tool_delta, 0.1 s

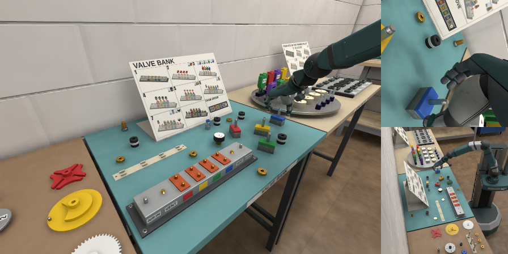R 358 296 682, 29 93 23, -63 0 78, 62, tips 15 8 124, 21 85 125, 4 85 125. Base. Camera 360, -1 47 88, 100 2 0

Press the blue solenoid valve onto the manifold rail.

R504500526500500501501t500500500i500500500m500500500 B500500500
